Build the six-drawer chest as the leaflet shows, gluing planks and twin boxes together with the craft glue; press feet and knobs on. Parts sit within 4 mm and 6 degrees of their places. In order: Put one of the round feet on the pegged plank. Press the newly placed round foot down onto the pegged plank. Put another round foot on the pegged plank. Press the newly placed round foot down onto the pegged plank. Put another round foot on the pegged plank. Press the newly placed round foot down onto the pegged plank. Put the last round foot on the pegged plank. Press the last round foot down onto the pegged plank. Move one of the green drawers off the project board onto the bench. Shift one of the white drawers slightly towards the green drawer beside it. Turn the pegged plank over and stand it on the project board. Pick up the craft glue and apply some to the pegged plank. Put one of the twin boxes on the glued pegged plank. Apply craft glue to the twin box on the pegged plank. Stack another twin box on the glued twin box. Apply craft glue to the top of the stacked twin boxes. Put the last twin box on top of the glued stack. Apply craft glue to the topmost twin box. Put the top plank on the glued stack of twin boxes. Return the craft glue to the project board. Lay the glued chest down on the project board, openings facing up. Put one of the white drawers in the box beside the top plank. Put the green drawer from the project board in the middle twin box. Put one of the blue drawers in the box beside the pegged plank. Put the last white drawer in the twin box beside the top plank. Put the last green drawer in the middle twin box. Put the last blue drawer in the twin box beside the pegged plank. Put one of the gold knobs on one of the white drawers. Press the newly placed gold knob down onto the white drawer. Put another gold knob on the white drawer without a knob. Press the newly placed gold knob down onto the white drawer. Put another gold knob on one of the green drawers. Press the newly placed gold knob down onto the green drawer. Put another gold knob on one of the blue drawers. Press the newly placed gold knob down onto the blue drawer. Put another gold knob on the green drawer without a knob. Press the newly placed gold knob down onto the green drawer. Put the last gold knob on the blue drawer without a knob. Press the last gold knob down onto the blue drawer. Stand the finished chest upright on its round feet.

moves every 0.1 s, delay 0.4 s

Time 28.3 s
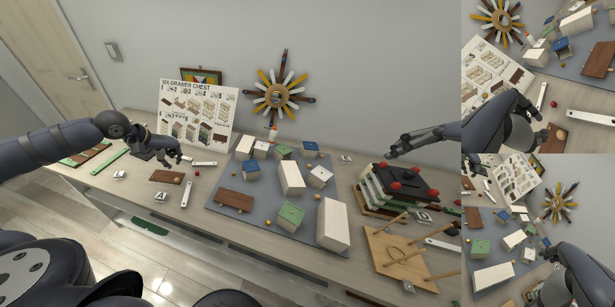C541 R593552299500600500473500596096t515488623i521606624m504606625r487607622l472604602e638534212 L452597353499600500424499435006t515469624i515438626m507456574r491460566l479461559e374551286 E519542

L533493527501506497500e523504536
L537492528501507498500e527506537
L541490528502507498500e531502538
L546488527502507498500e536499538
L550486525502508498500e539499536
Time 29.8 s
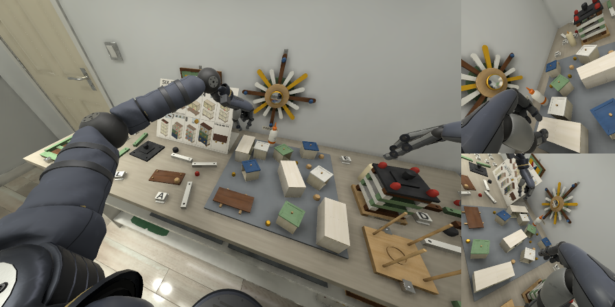C541 R593552299500600500473500596096t515488623i521606624m504606625r487607622l472604602e638535212 L521580387509599506405510471006t515469624i515438626m507456574r491460566l479461559e430550336 E519542

L552480483505507502500e551482493
L548482481505507503500e546483488
L544484479505507503500e543484486
L540485479505506502500e538487485
L535487479505505502500e533489485
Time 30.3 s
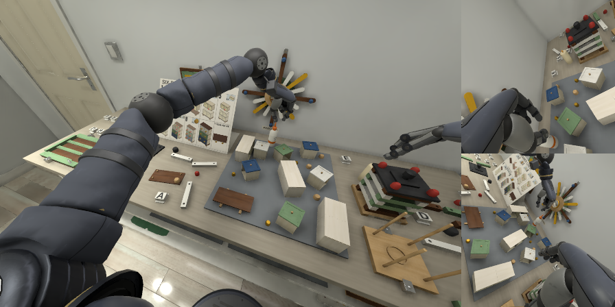C541 R593552299500600500473500596096t515488623i521606624m504606625r487607622l472604602e638535212 L554568382506599512401507488006t515469624i515438626m507456574r491460566l479461559e460540338 E519542

L529489480504505502500e529490485
L525491483504504502500e525491485
L520493485503503501500
L516494487503503501500
L511496491
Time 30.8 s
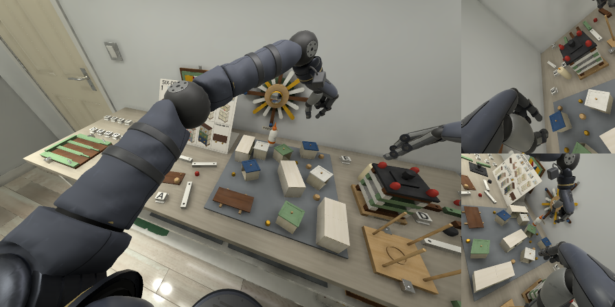C541 R593552299500600500473500596096t515488623i521606624m504606625r487607622l472604602e638535212 L577560371503598520400503501006t515469624i515438626m507456574r491460566l479461559e483532330 E519542

L507498494501501500500
hold
hold
L500499500
hold
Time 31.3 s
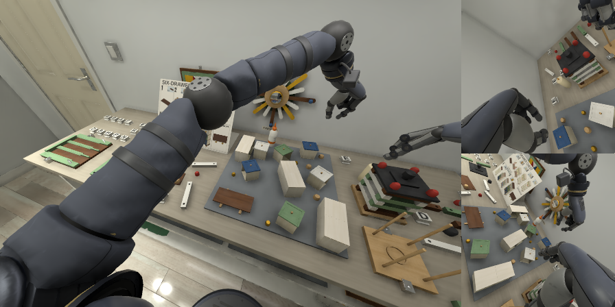C541 R593552299500600500473500596096t515488623i521606624m504606625r487607622l472604602e638535212 L587556364502597525400500506006t515469624i515438626m507456574r491460566l479461559e493529324 E519542

L500503499t500505500i500494500
L499514500t500508500i500491500
L499527501
L499542501e491518512
L500553500e490523512
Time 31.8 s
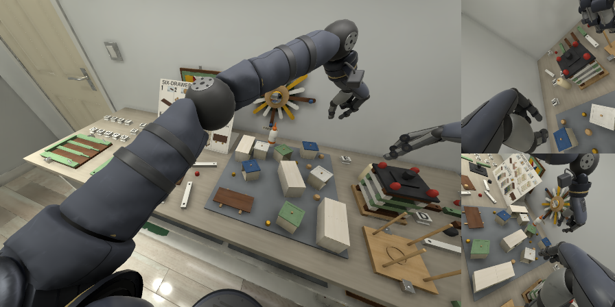C541 R593552299500600500473500596096t515488623i521606624m504606625r487607622l472604602e638535212 L588556363502597526400500507006t515469624i515438626m507456574r491460566l479461559e494529323 E519542

L500558500e492527511
L500558499e492526508
L499556500
L499550500500500500500
L500537499
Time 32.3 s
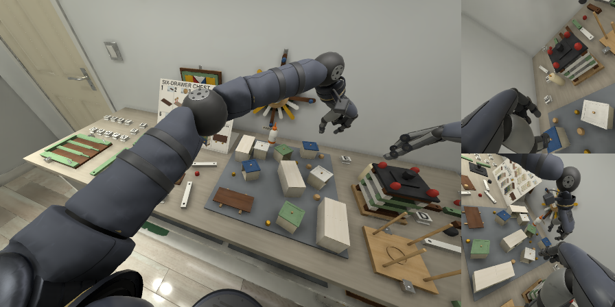C541 R593552299500600500473500596096t515488623i521606624m504606625r487607622l472604602e638535212 L588573363502597526400500507018t515476624i515429626m507456574r491460566l479461559e490537328 E519542

L500523499
L500510500
hold
hold
hold
